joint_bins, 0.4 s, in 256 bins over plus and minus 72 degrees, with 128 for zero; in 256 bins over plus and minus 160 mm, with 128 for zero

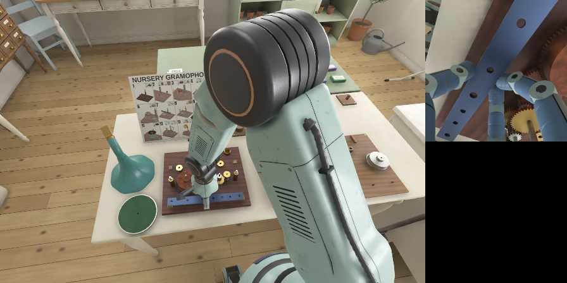R joints -29 34 128 -13 13 43, 317 187 49, 0 0 -100, 100 -3 0, 17, tips 0 -34 148, 6 5 146, -7 5 146. Torso joints 304. Base. Head -8 54. Camera 43 200 759, 58 -8 -81, -14 -99 0

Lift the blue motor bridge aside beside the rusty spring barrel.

128 129 126 132 130 123 4 128 128 128 128 128 128 128 128 128 128 128 128 128 128 128
